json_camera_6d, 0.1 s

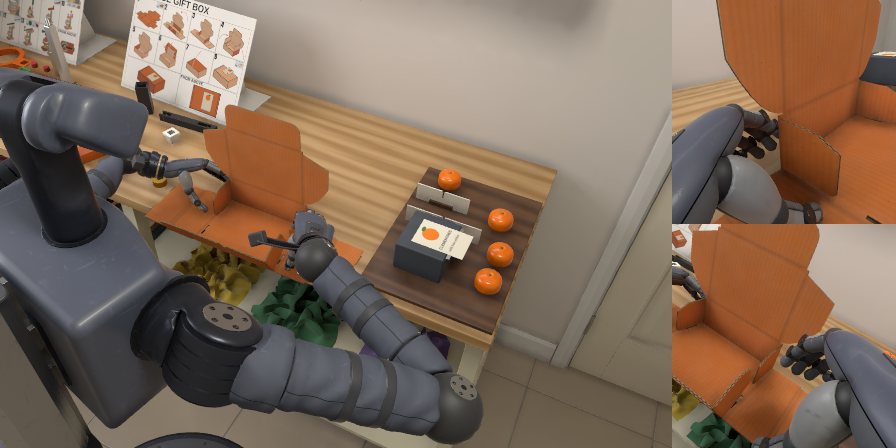R -84 42 1209, -30 39 87, 19 -87 46, 74, tips 15 2 124, 21 92 125, 4 92 125, -13 93 122, -28 94 107. L -290 -67 1471, 59 77 22, -77 62 -11, 72, tips 24 -8 126, 21 -98 125, 4 -92 125, -12 -89 122, -27 -90 109. Base. Camera 1815, 2 -71 -70
{"right": {"position": [-0.084, 0.042, 1.209], "rotation": [-0.935, -0.301, -0.185, 0.189, -0.869, 0.457], "gripper": 0.074, "thumb": [0.015, 0.002, 0.124], "index": [0.021, 0.092, 0.125], "middle": [0.004, 0.092, 0.125], "ring": [-0.013, 0.093, 0.122], "little": [-0.028, 0.094, 0.107]}, "left": {"position": [-0.290, -0.067, 1.471], "rotation": [0.228, 0.105, -0.968, -0.773, 0.624, -0.115], "gripper": 0.072, "thumb": [0.024, -0.008, 0.126], "index": [0.021, -0.098, 0.125], "middle": [0.004, -0.092, 0.125], "ring": [-0.012, -0.089, 0.122], "little": [-0.027, -0.090, 0.109]}, "base": [0.000, 0.000, 0.000]}

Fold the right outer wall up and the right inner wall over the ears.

{"right": {"position": [-0.084, 0.041, 1.211], "rotation": [-0.936, -0.301, -0.185, 0.189, -0.868, 0.459], "gripper": 0.074, "thumb": [0.015, 0.003, 0.124], "index": [0.021, 0.091, 0.125], "middle": [0.004, 0.091, 0.125], "ring": [-0.012, 0.093, 0.122], "little": [-0.028, 0.094, 0.107]}, "left": {"position": [-0.289, -0.058, 1.476], "rotation": [0.226, 0.108, -0.968, -0.775, 0.621, -0.111], "gripper": 0.077, "thumb": [0.015, -0.001, 0.125], "index": [0.021, -0.093, 0.126], "middle": [0.004, -0.093, 0.125], "ring": [-0.013, -0.089, 0.122], "little": [-0.027, -0.090, 0.109]}, "base": [0.000, 0.000, 0.000]}
